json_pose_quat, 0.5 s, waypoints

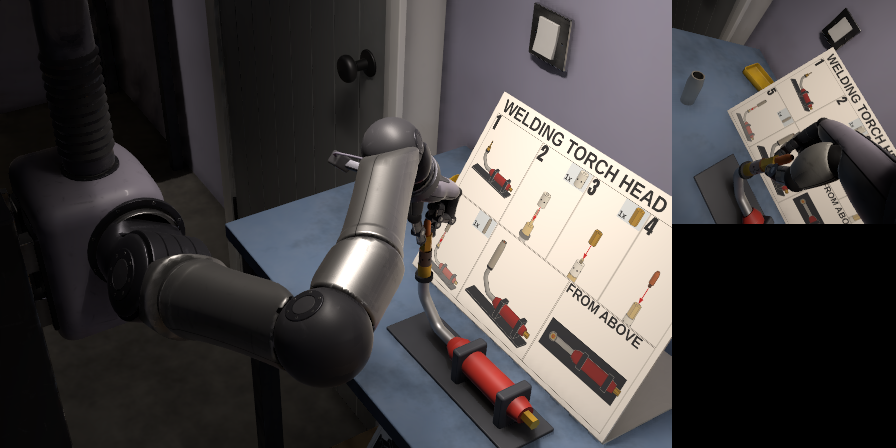R 430 -175 175, -2 -1 -100, 96 29 -2, 2, tips 13 29 104, 13 51 105, 6 38 53, -8 36 47. Base. Camera -160 -968 894, 40 71 -58, 87 -50 -1
{"arm": {"position": [0.430, -0.175, 0.175], "rotation": [0.007, -0.596, -0.803, 0.009], "gripper": 0.002, "thumb": [0.013, 0.029, 0.104], "index": [0.013, 0.051, 0.105], "middle": [0.006, 0.038, 0.053], "ring": [-0.008, 0.036, 0.047]}, "base": [0.000, 0.000, 0.000]}

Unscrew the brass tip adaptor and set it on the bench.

{"arm": {"position": [0.431, -0.176, 0.177], "rotation": [-0.002, -0.471, -0.882, -0.001], "gripper": 0.000, "thumb": [0.013, 0.034, 0.103], "index": [0.014, 0.045, 0.103], "ring": [-0.008, 0.036, 0.048]}}
